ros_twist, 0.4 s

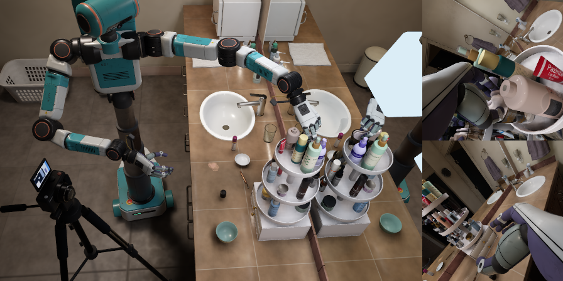R 483 166 383, -17 94 -29, 99 16 -5, 63, tips 15 8 122, 21 87 123, 4 87 123, -12 87 119, -27 88 105. L 608 714 582, 19 38 -91, -98 0 -21, 28, tips 15 -26 122, 23 -69 123, 6 -69 123, -9 -32 78, -18 -32 70. Camera 1401 96 1602, -63 18 -76, 23 97 4

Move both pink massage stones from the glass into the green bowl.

right_twist: {linear: {x: 0.000, y: 0.000, z: 0.000}, angular: {x: 0.00, y: 0.00, z: 0.00}}
right_gripper: {position: 0.064}
right_thumb: {thumb_x: 0.000, thumb_y: 0.000, thumb_z: 0.000}
right_index: {index_x: 0.000, index_y: 0.000, index_z: 0.000}
right_middle: {middle_x: 0.000, middle_y: 0.000, middle_z: 0.000}
right_ring: {ring_x: 0.000, ring_y: 0.000, ring_z: 0.000}
right_little: {little_x: 0.000, little_y: 0.000, little_z: 0.000}
left_twist: {linear: {x: 0.000, y: -0.001, z: -0.003}, angular: {x: 0.00, y: 0.00, z: 0.00}}
left_gripper: {position: 0.021}
left_thumb: {thumb_x: -0.001, thumb_y: -0.008, thumb_z: 0.000}
left_index: {index_x: 0.000, index_y: 0.015, index_z: -0.001}
left_middle: {middle_x: 0.000, middle_y: 0.010, middle_z: 0.000}
left_ring: {ring_x: 0.000, ring_y: 0.000, ring_z: 0.000}
left_little: {little_x: 0.000, little_y: 0.000, little_z: 0.000}
